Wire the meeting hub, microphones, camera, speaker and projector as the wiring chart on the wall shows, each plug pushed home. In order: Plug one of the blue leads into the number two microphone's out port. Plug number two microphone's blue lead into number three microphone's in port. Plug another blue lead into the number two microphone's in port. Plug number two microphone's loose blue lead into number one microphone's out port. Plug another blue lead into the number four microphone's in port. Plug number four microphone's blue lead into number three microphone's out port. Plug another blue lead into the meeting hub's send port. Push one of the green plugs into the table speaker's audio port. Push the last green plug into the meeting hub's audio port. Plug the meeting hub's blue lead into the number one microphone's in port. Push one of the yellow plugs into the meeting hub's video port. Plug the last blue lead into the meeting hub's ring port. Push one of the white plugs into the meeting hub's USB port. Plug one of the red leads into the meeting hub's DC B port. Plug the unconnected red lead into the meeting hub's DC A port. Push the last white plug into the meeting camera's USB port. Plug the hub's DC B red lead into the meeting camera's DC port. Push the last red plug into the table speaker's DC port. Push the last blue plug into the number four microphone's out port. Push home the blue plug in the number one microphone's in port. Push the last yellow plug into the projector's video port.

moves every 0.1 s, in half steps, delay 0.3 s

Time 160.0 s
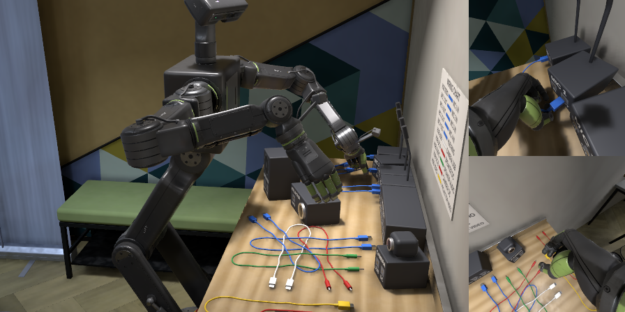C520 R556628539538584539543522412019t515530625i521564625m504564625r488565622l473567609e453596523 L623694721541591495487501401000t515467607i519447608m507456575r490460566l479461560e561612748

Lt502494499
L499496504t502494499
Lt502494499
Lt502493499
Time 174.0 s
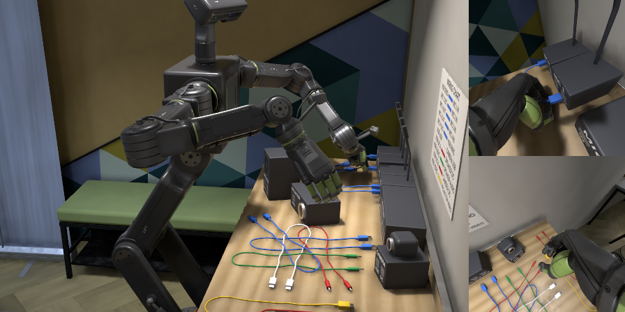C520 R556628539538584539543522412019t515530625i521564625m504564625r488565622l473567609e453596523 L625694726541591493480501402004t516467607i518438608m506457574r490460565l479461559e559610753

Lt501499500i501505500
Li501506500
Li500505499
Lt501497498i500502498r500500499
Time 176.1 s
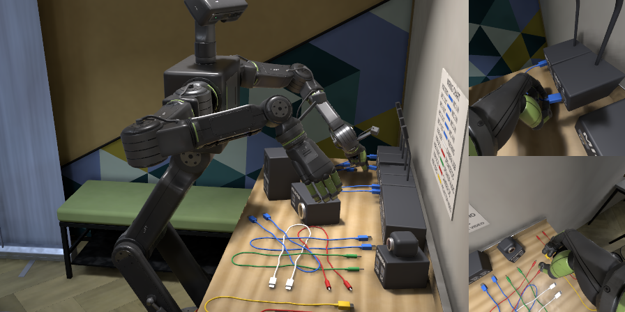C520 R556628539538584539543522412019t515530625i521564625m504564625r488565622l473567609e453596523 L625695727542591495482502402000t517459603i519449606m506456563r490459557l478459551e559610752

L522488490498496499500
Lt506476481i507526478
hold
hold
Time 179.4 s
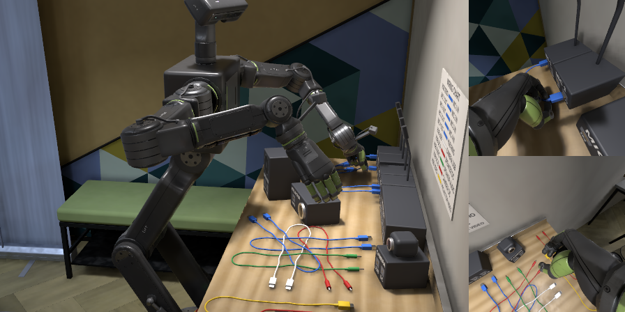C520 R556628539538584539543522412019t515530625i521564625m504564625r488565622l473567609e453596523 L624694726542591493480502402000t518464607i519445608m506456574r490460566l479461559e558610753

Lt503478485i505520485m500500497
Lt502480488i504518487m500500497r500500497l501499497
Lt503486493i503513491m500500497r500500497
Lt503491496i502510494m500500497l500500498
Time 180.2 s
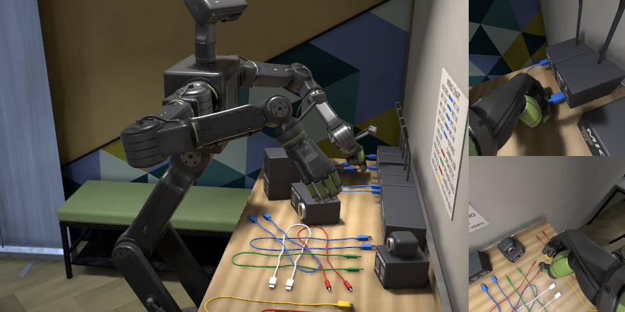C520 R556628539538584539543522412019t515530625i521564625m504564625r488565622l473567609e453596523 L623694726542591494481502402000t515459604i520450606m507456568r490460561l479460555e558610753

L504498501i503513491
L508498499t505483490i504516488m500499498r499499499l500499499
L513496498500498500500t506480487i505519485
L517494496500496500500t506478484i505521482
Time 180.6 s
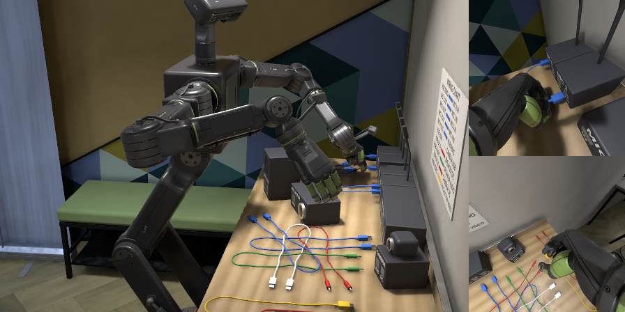C520 R556628539538584539543522412019t515530625i521564625m504564625r488565622l473567609e453596523 L623694727542591494481502402000t515459605i519450607m507456565r490459558l479459552e558610753

L521494494498496499500t507476482i506523479r500499499
L522494493498496499500t508474479i507525476
L526494491498496499500t509473478r500499499
L526494491i506525476
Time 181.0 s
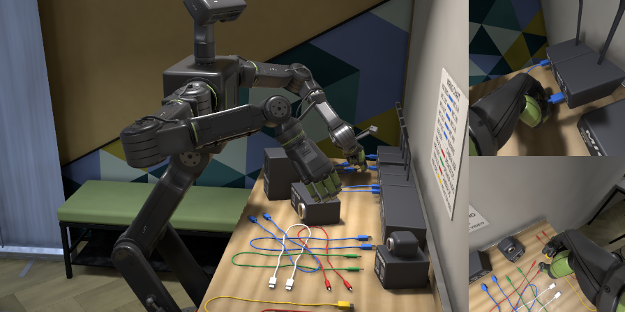C520 R555628539538584539543522412019t515530625i521564625m504564625r488565622l473567609e453596523 L624694727541591495483502402000t515459604i520450607m507455563r490458557l478458551e559610752

L526492491i507525476
hold
hold
hold
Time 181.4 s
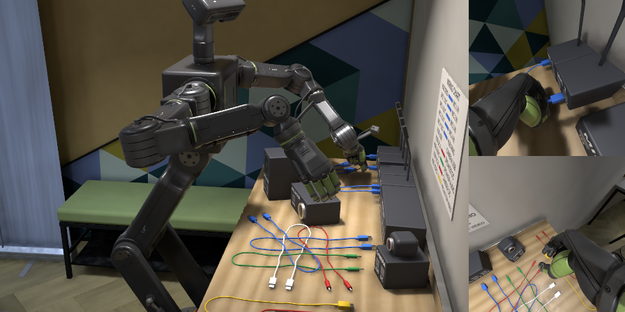C520 R555628540538584539543522412019t515530625i521564625m504564625r488565622l473567609e453596523 L624694727542591495486502401000t513457604i520451606m507455563r490457556l478458551e559611751

hold
L532492491498498499500
L536492489500494500500
L537494487
L532492485500498497500t512476480i507525477
L533488486
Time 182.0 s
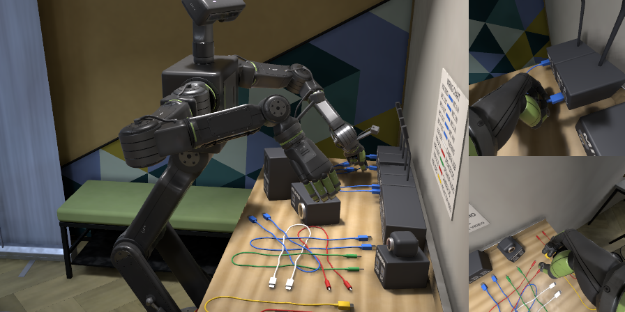C520 R555628539538584539543522412019t515530625i521564625m504564625r488565622l473567609e453596523 L624694727542591496487501401000t512456604i520451606m507455563r490457556l478458551e560611751

L533486486
L533484486
hold
hold
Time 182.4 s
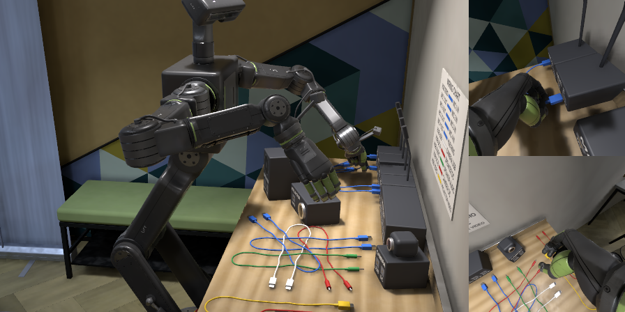C520 R555628540538584539543522412019t515530625i521564625m504564625r488565622l473567609e453596523 L625694727542591498490503401000t511453602i520452605m507455563r490457556l478458551e561612749

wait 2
L536484486
L537482485
hold
L537486482
L538488483i507526476
L539490486
hold
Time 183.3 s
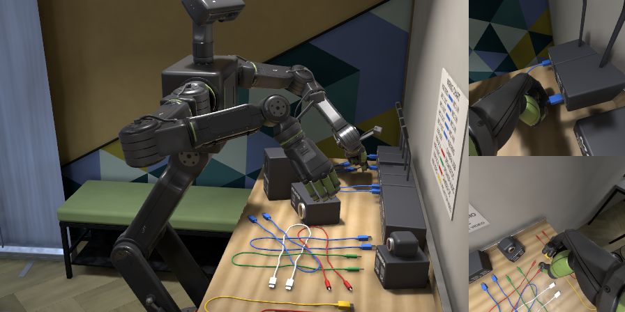C520 R555627540538584539543522412019t515530625i521564625m504564625r488565622l473567609e453596523 L625694727541591498490503401000t511453603i520451605m507455563r490457556l478458551e561612749

L539486489
L537484487i507525477
L537482485
hold
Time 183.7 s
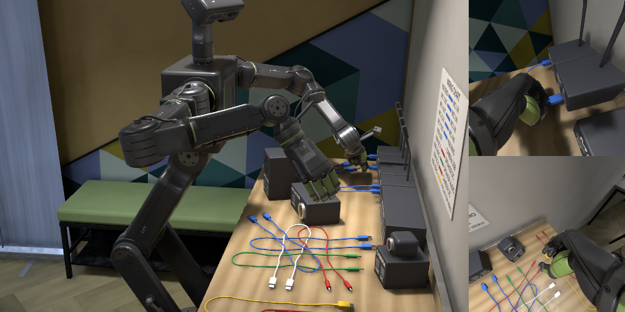C520 R555628539538584539543522412019t515530625i521564625m504564625r488565622l473567609e454596523 L625694727541591498490503401000t511452602i520452604m507455563r490457556l478458551e561612748

L537482485
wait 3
L539486486
L539488489
L538488490
L539488492
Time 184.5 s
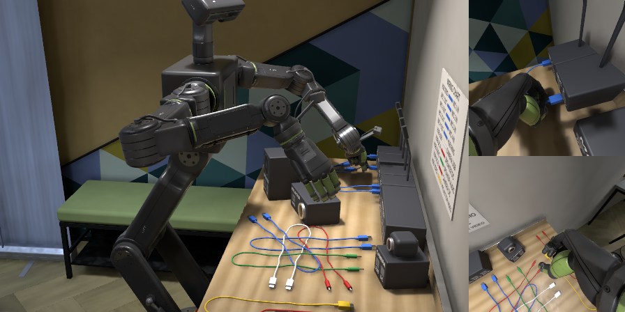C520 R555628540538584539543522412019t515530625i521564625m504564625r488565622l473567609e454596523 L625694727541591498490503401000t511452602i520452604m507455563r490457556l478458551e561612748

L538486493t512478482
L538484493i507525478
L539486494
L539488494
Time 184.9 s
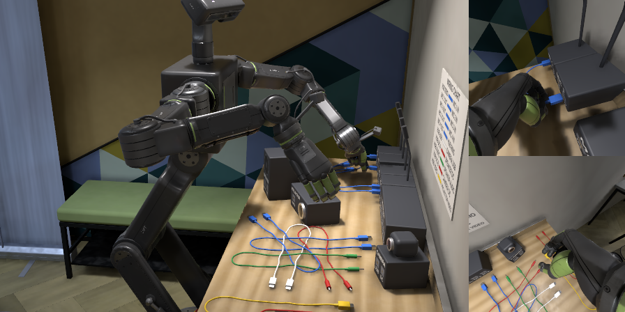C520 R555628539538584539543522412019t515530625i521564625m504564625r488565622l473567609e454596523 L625694727542591498490503401000t511452601i520452604m507455563r490457556l478458551e561612749

L539488497i506525478
L539486497
hold
hold
hold
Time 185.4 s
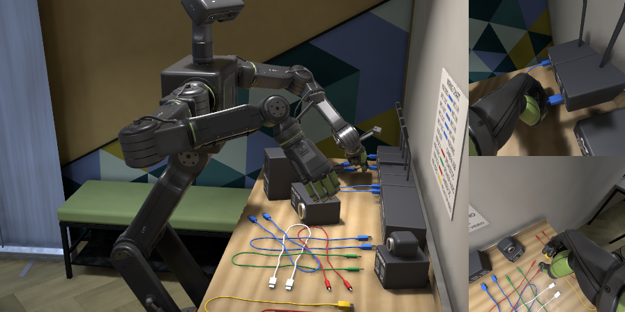C520 R555628539538584539543522412019t515530625i521564625m504564625r488565622l473567609e454596523 L625694727542591498490503401000t511452601i520453604m507455563r490457556l478458551e561612749

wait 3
L538488496
L538490496
L538492496
L538492496
L538494496
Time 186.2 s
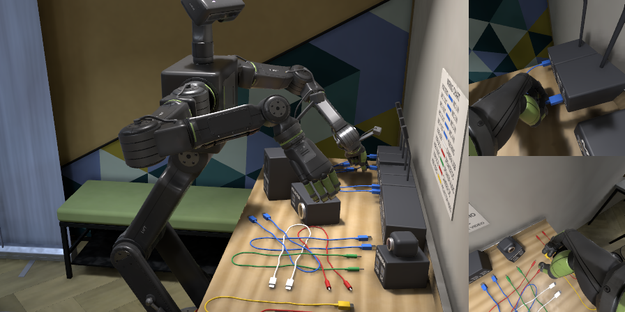C520 R555628539538584539543522412019t515530625i521564625m504564625r488565622l473567609e454596523 L625694728542591498490503401000t511452601i520453604m507455563r490457556l478458551e561612749

L536494495i506524479
hold
hold
hold
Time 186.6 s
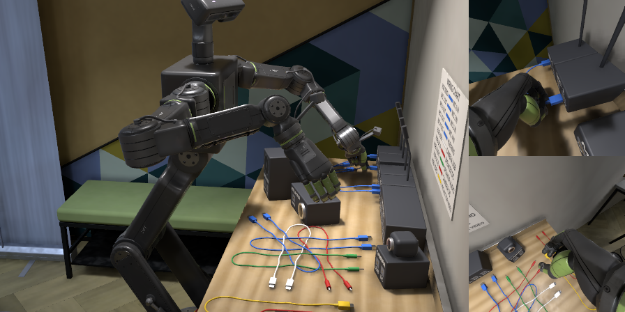C520 R555628539538584539543522412019t515530625i521564625m504564625r488565622l473567609e454596523 L626695728542591498490503401000t511452601i520453604m507455563r490457556l478458551e561612749

hold
hold
hold
hold
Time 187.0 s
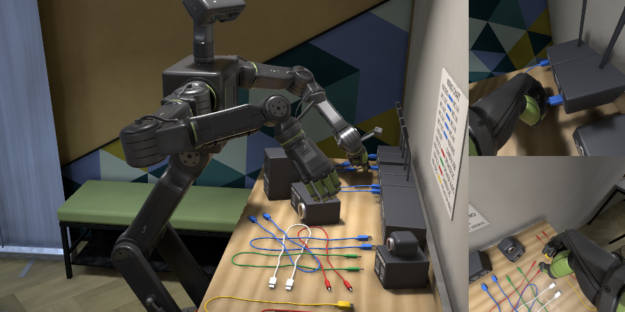C520 R555628540538584539543522412019t515530625i521564625m504564625r488565622l473567609e453596523 L627695729542591498490502401000t511452601i520453604m507455563r490457556l478458551e561612749

L518492494497506500500t511481485i505521482m500500501r500500501
L510494498497510500500t508493496i502509494m500501505r500501502l501501503
L502496501500510500500t507510504i499492502m500501510r500502507l501502507
L496496502500510500500t506515506i498485504m500500507r500501505l500502505
L494496498t508515505i498484503m500500503r500501503
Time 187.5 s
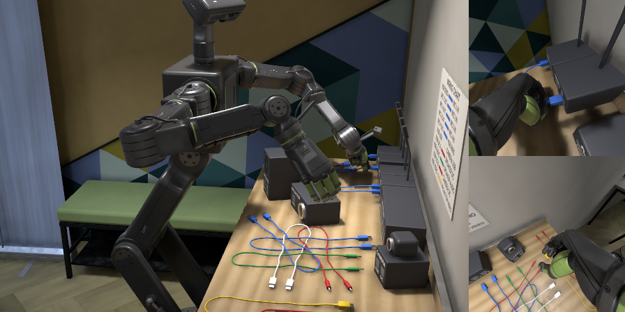C520 R555628539538584539543522412019t515530625i521564625m504564625r488565622l473567609e453596523 L627695729542591496488501401000t511452601i520453604m507455563r490457556l478458551e560612750

L497492492499504502500t508514504i498489502m499500502r500500502l500500502
L499490483500504500500t507513503i499497500m499500503
L500490482t507511503i500501500r500500502
Lt507507502r500500502l500500501
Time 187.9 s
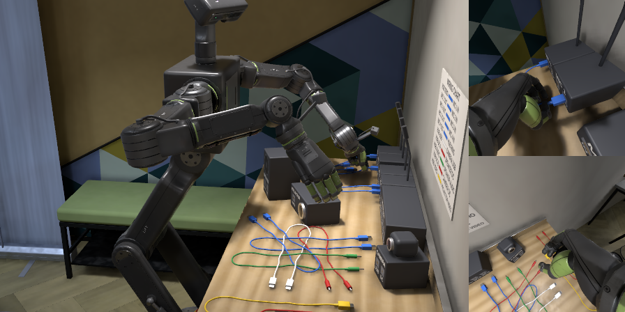C520 R556628539538584539543522412019t515530625i521564625m504564625r488565622l473567609e453596523 L625695729542591494483502402001t515463605i518438608m507456571r490459562l478461557e558611753

hold
L507492492t507503501r500500502
Lt508502501l501500501
Lt508501500
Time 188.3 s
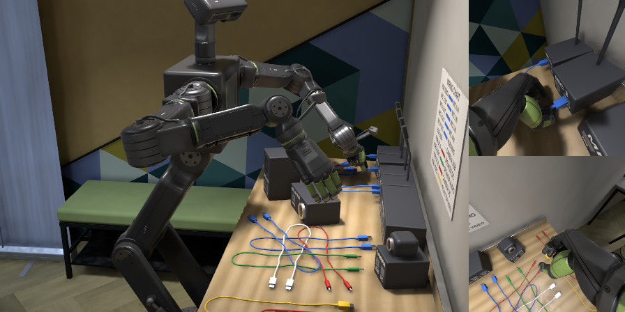C520 R556628539538584539543522412019t515530625i521564625m504564625r488565622l473567609e453596523 L624695728542591494481502402010t516472607i518438608m506456574r490459565l478461559e558611753

Lt508500500
Lt507499500
hold
L508490494t507505501i499496500
L512488489498500499500
L517486486t507506501
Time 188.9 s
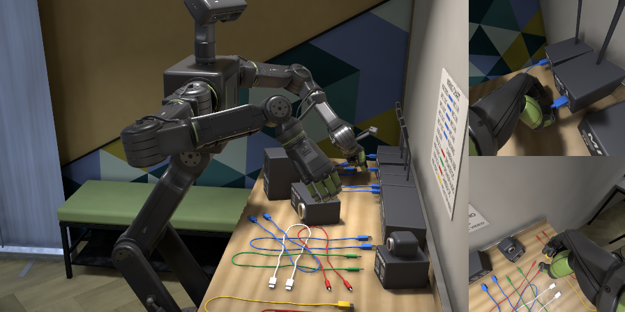C520 R556628539538584539543522412019t515530625i521564625m504564625r488565622l473567609e453596523 L624695728542591494481502402008t517470606i518438608m506456574r490459566l479461560e558611753

Lt508504501
hold
Lt510502501
hold
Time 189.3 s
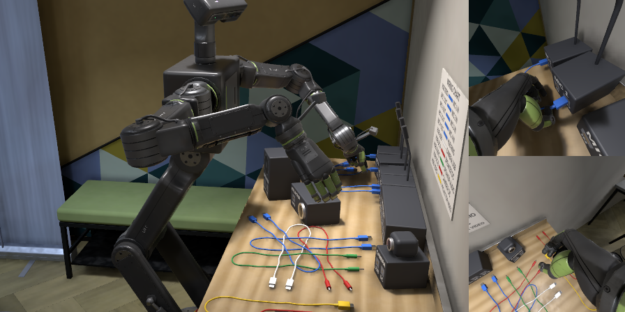C520 R556628540538584539543522412019t515530625i521564625m504564625r488565622l473567609e453596523 L624695727541591494481502402013t516473606i517434608m506456574r490459566l479461560e558611752

Lt511501501
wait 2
L514488481498490499500t505496501i501504500
L513488469497482497500t503493498i501508497m500500499r500500499l500500499
L515488465497480497500t505481492i504518490m500500497r500500497l500500497
L512490471498482499500t508473484i505525482
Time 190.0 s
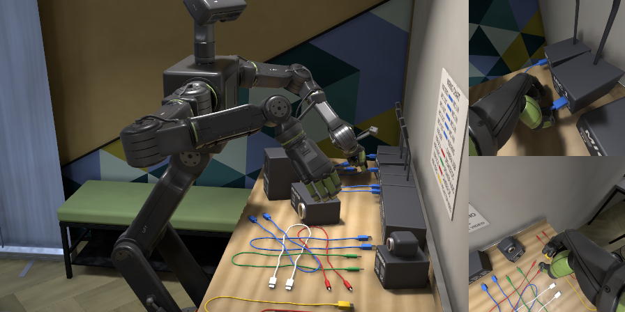C520 R555628540538584539543522412019t515530625i521564625m504564625r488565622l473567609e453596523 L624695727541591494481502402013t515473606i517434608m506456574r490459566l479461560e559611752

L511490481498488499500t509478487i503519487m500500497r500500497l501500497
Lt504512506i496488507m500500502r500500502l500500502
Lt508516508i496485509m500500504r500500502l500500502
Lt510519508i496483508m500500504
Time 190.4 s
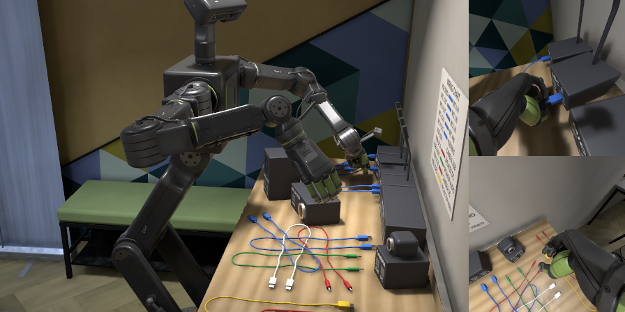C520 R556628539538584539543522412019t515530625i521564625m504564625r488565622l473567609e453596523 L624694722543590498493501400000t512457599i521449601m506456571r490459564l479460557e562613747

Lt511514506i498493503r500500501l500500501
Lt514510504i500501499
Lt516506503
Lt517503502
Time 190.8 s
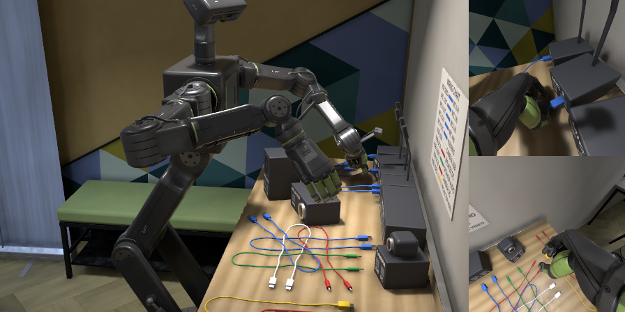C520 R555628539538584539543522412019t515530625i521564625m504564625r488565622l473567609e453596523 L624694722543590499494501400009t510469605i517434609m506456575r490459565l479461559e562613746

Lt517501501
Lt516499501
L518490497t515498500i500501500
L520482499t514497499
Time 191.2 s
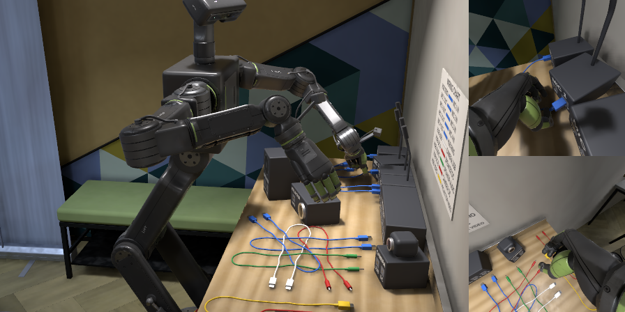C520 R555628539538584539543522412019t515530625i521564625m504564625r488565622l473567609e453596523 L623694721542591498494501400013t512474607i518436608m506456575r490459566l478461559e562613746

L520476499t514497498
L520472499t514497498
L521474497
hold
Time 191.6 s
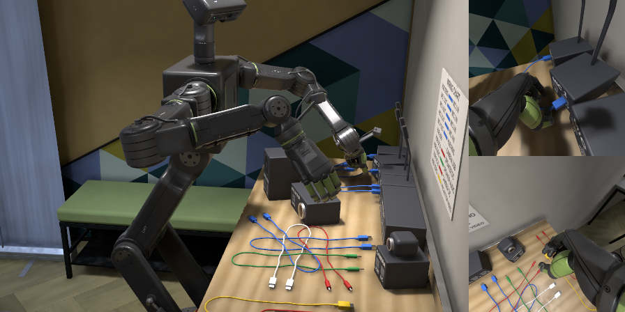C520 R555628539538584539543522412019t515530625i521564625m504564625r488565622l473567609e453596523 L623693721542591499493501400011t514472606i518436608m506456575r490459566l478461559e562613747

hold
hold
hold
Lt512503502
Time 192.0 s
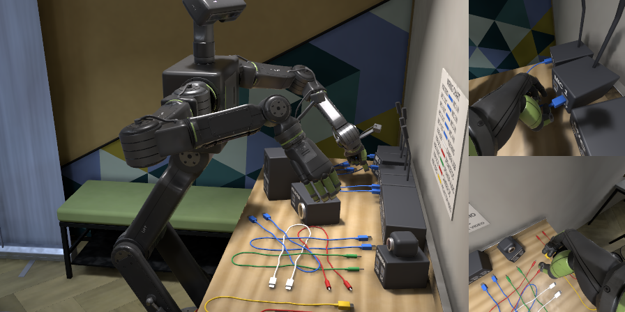C520 R555628539538584539543522412019t515530625i521564625m504564625r488565622l473567609e453596523 L623691721543590499494501400006t515468603i518436608m506456575r490459566l478461559e562611748

hold
Lt512504503
Lt513504503
L520494496499500502500
L521500497499508504500
L523506501499514507500
L523508507499518507500
L525506511498520509500
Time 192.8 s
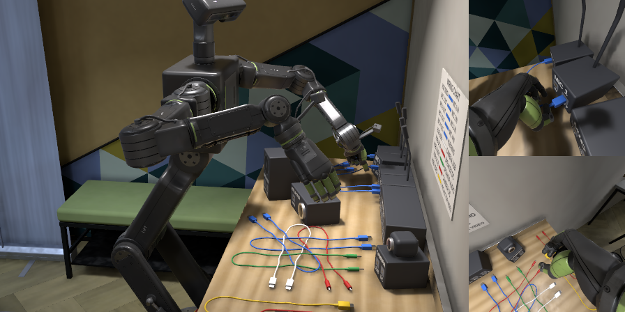C520 R555628539538584539543522412019t515530625i521564625m504564625r488565622l473567609e453596523 L623691721542591498493501400007t516468603i518436608m506456575r490459566l478461559e562611748

L526502512496520510500
L526496512496520510500t512501500
L526494512495520509500t512500500
L528494511494520510500t512499499
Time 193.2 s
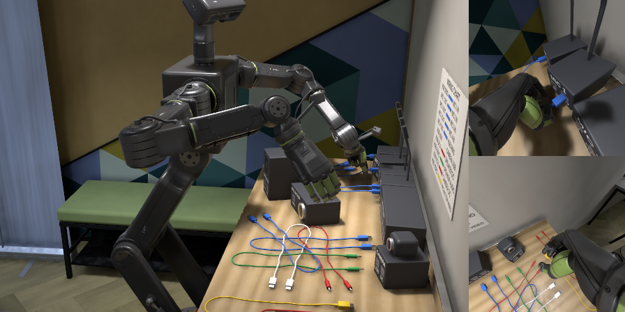C520 R555628539538584539543522412019t515530625i521564625m504564625r488565622l473567609e453596523 L623694722536593493480500402008t517470605i518436608m506456575r490459566l478461559e560611750

L528494511495520512500
L528492508496520510500
L528492508498520511500e502484501
L528492508498520511500e504484498
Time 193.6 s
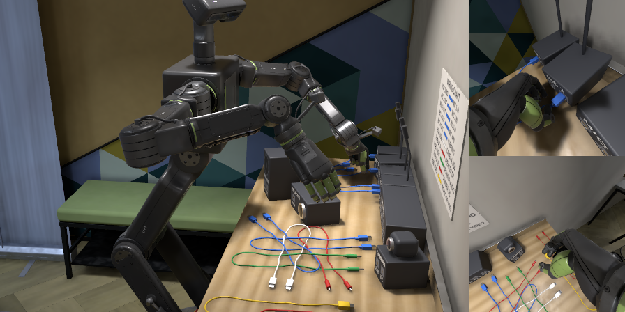C520 R555628539538584539543522412019t515530625i521564625m504564625r488565622l473567609e453596523 L624695725526595485464495407009t517470605i518436608m506456575r490459566l478461559e558609754

L528492508498520511500
L528490508499520513500
L526490507499518513500
L524492505499514510500
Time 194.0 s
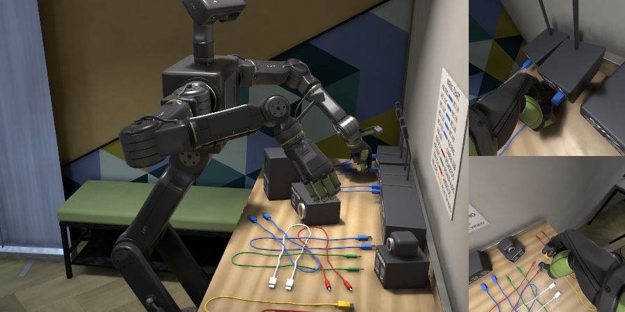C520 R555628539538584539543522412019t515530625i521564625m504564625r488565622l473567609e453596523 L625696727515597481450491414009t517470605i518436608m506456575r490459566l478461559e556607756

hold
Lt510497498
hold
hold
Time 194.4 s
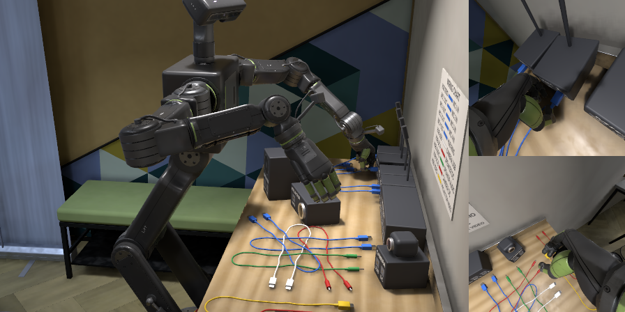C520 R555628539538584539543522412019t515530625i521564625m504564625r488565622l473567609e453596523 L625696729504598480439486422010t518472607i518436608m506456575r490459566l478461559e556606757

hold
L524490497498504499500t509496497
L528490495498512499500
L531490495498514499500
L530490489498514499500i500501499
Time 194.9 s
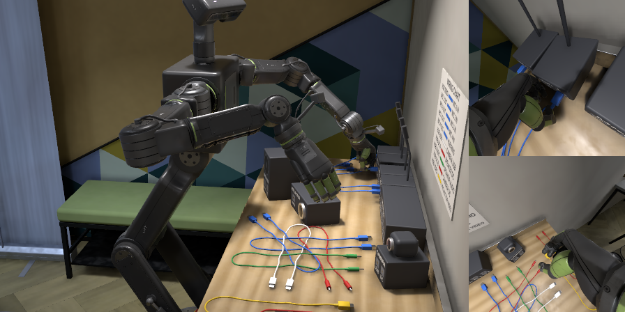C520 R555628539538584539543522412019t515530625i521564625m504564625r488565622l473567609e453596523 L626696729503598480438486423011t518473607i518436608m506456575r490459566l478461559e556606757

L529490485497510500500
hold
Lt508496498i500502500
hold
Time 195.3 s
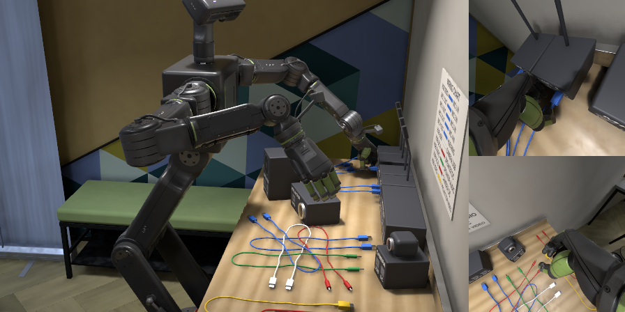C520 R555627540538584539543522412019t515530625i521564625m504564625r488565622l473567609e453596523 L627696731502598480431487429011t518472606i518437608m506456575r490459566l478461559e555605758

Lt509496498
hold
Lt510503498i500494499
L524488476499502502500t511510501i499487499
L524488473t511512501i498485499
L524486473500500500500t510510500i498485499
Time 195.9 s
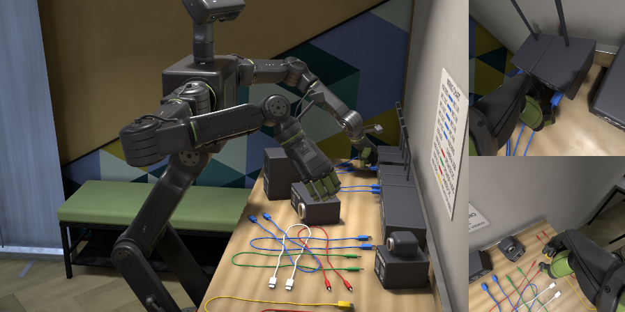C520 R555627540538584539543522412019t515530625i521564625m504564625r488565622l473567609e453596523 L627696731502598480431486429010t517472607i518437608m506456575r490459566l478461559e555606758

L524486473i498485500
L524484473499502502500t509510500i498485500
L524484473499500502500t509511500i498485500
L522484471t510510500i499488500
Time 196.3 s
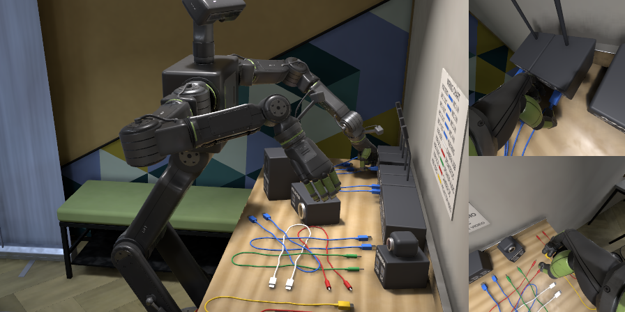C520 R555628540538584539543522412019t515530625i521564625m504564625r488565622l473567609e453596523 L627696730502598480433487427018t518477606i517431606m506456575r490459566l478461559e555606758

L521484470500504500500
L522484471
Lt508507499i500495500
Li500497500
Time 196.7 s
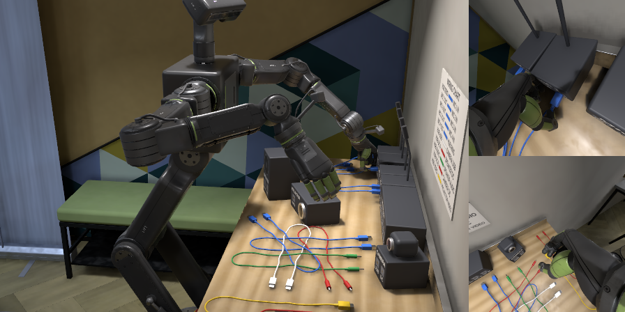C520 R555627540538584539543522412019t515530625i521564625m504564625r488565622l473567609e453596523 L627696730502598480435486425028t519481607i516421607m506456575r490459566l478461559e556606757

Lt507506499i500498500
Li500499500
Li500499500
Lt506505498i501500500
hold
Li500501500
Lt506504498
hold
L521486473499506502500t502502499i501505500
L517486478497504497500t499501500i501512500
L513486482492504493500t499500500
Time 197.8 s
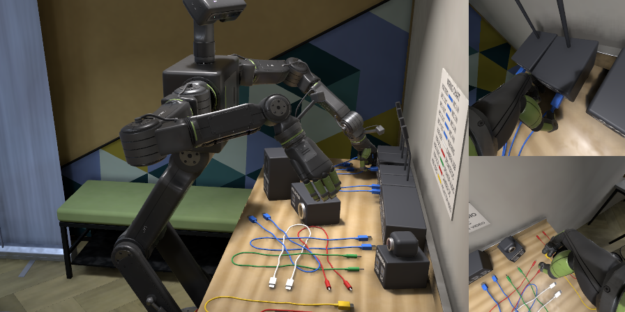C520 R555627540538584539543522412019t515530625i521564625m504564625r488565622l473567609e453596523 L627696730503598480436487424028t518483606i516424607m506456575r490459566l478461559e556606757

L509488484491506492500i501512500
L506488484491510489500t502495499i501503498m500500499
L507488482491514489500t503483496i503512494m500500497r500500498l500500498
L507488482489516488500t504471489i505522486r500500497
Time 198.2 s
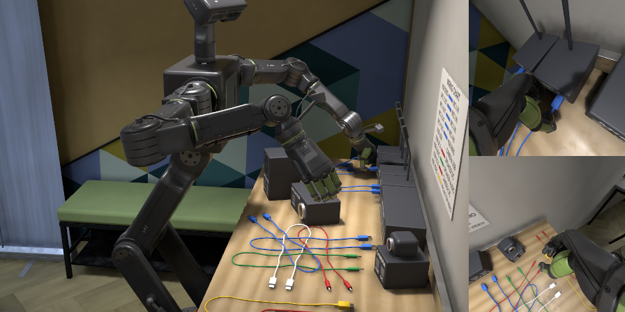C520 R556628540538584539543522412019t515530625i521564625m504564625r488565622l473567609e453596523 L628696730507597476437486424024t515483607i517432608m506456575r490459566l478461559e555606759

L507488482491516487500t506466483i506528481m500500497l501500497
L509488487491516489500t508471485i505521488m500500497r500500497l501499498
L512490489489514488500t508478490i502513496m500500497r500500497l501499498
L510488488489514488500t507479491i502513498m500500497l501499498
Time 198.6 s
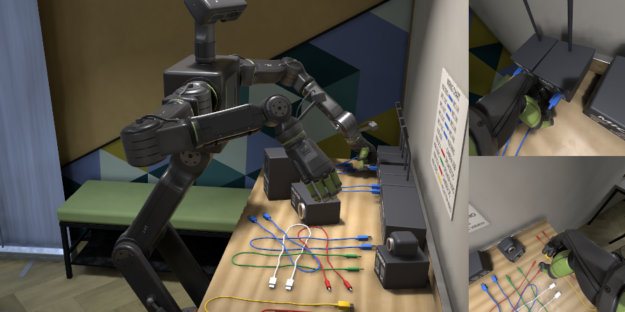C520 R556628540538584539543522412019t515530625i521564625m504564625r488565622l473567609e453596523 L627695729514594468431486429001t512468603i520448599m506456572r490459564l478461557e551606763

L512488486491516492500t508477487i503515495m500500497r500500497l500500498
L512490486494518495500t508476483i504516491m500500497l500500498
L513490485495518496500t507476482i503515491m500500497r500499497l500500498
L513492482497520500500t507479484i503513493m500500497r500499497l500499498
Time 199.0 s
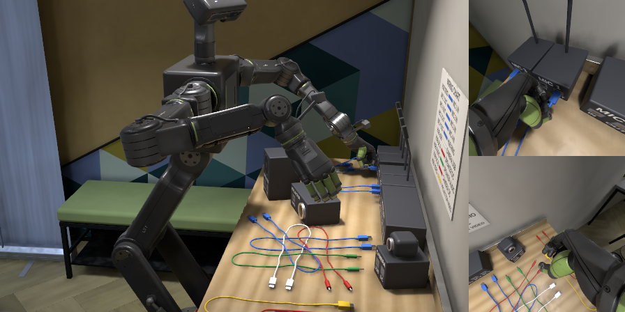C520 R555628540538584539543522412019t515530625i521564625m504564625r488565622l473567609e453596523 L627695728518591461424488436000t514463606i520451601m506456568r490459561l479460555e547607766

L514490481499520502500t505481488i502511496m500500497l500499498
L519488482498518499500t505485491i501507499m500500497r499499497l500499498
L516488482498512499500t504487493i500504501l500499498
L517490480498508499500t503490496i500502502m500499498
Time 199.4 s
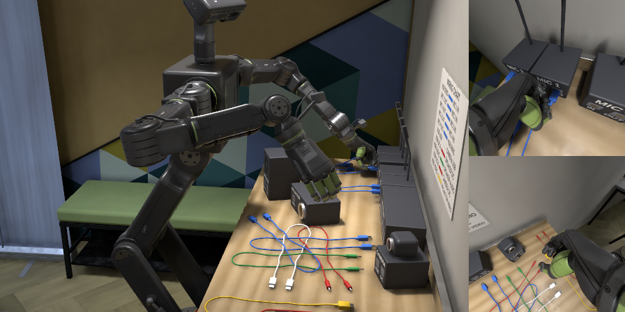C520 R555628540538584539543522412019t515530625i521564625m504564625r488565622l473567609e453596523 L627695728514590458417487446000t515464607i521453602m506456564r490459557l479459552e546607767

L516490479t503491496i500501502m500498499r500498499
Lt502491496m500499501r500499501l500500501
Lt502491496i499499502m500500503r500500503l501501502
Lm500501505r500501504l501501503
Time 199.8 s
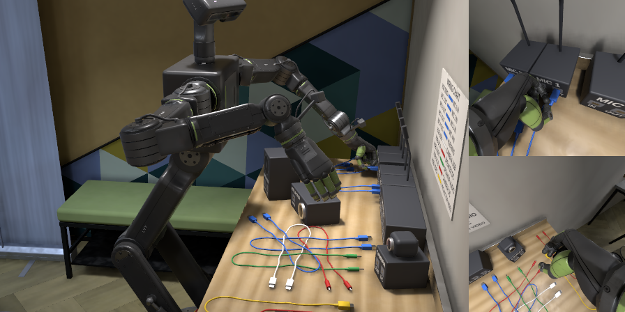C520 R555627540538584539543522412019t515530625i521564625m504564625r488565622l473567609e453596523 L627695729512589457414488450000t516466609i521455604m506456561r490458555l478458550e546606768

Lt502492496i499498502m500500502r500501502l500501501
L516488479t502496497i499492503m500500502r500500502l500500501
L514488478t501504498i497481504m500503504r500500502l501503503
L512488476t500511498i496474504m500500506r500502507l501502506
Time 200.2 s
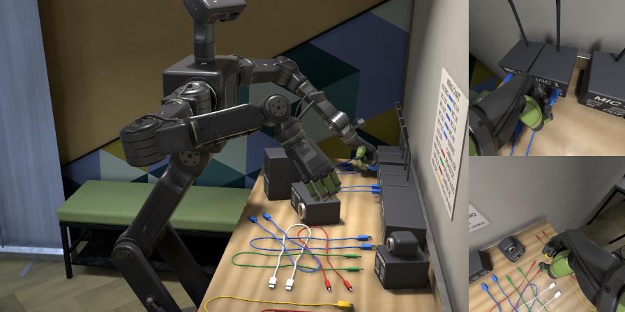C520 R555628540538584539543522412019t515530625i521564625m504564625r488565622l473567609e453596523 L627695728511590457414488451000t516467609i520455604m506456565r490458558l478459552e546606768

L514486478498504499500t500513498i496473504m500500504l500501503
L514486478t500514500i496472505m500500503l500500502
L514486478t499517500i496470505m500500502r500500502l500500502
L512488476497506500500t498519501i495468505m500500502
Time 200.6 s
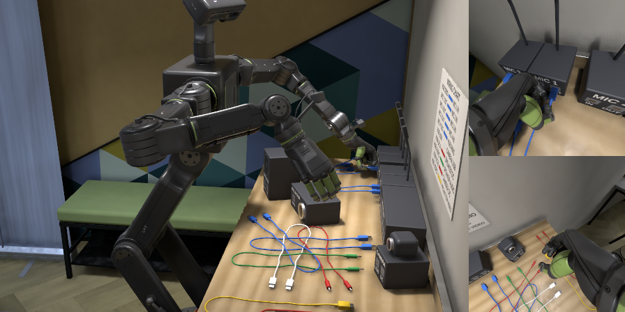C520 R555627540538584539543522412019t515530625i521564625m504564625r488565622l473567609e453596523 L626695728512590457414488451001t517468606i520448602m506457569r490459563l479461557e545606768

L512488476t498522501i496467503m500500502
L513488479t497525503i496470501m500500502
L514488481500510503500t497528503m500500502
Lt498531502
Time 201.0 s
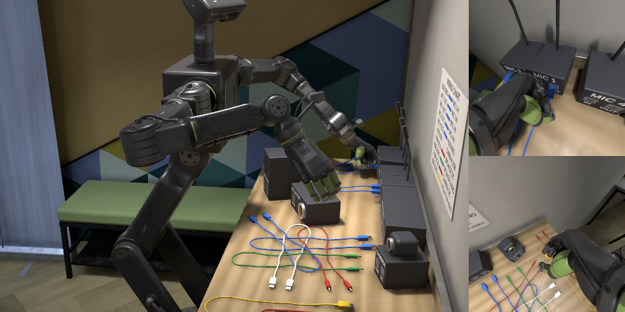C520 R555627540538584539543522412019t515530625i521564625m504564625r488565622l473567609e453596523 L625694727513589457414489450005t518466603i518437607m506457572r490460566l478461559e545607768

Lt500505499
Lt502490498i499487497
Lt502487498i500489498
Li500490498
